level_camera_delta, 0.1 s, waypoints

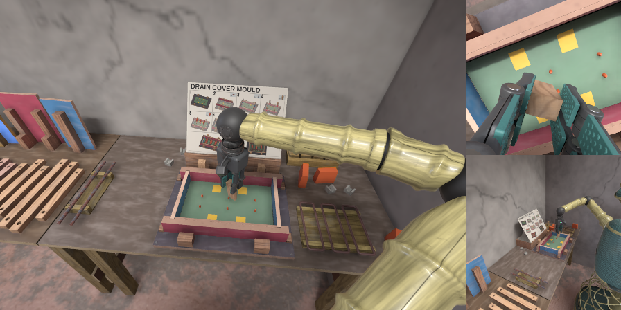R 11 543 470, 1 100 1, -75 0 66, 30. Base. Camera 1492, 2 67 75, 100 -3 0

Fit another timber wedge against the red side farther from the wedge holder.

R435501455499454500489 B501500500
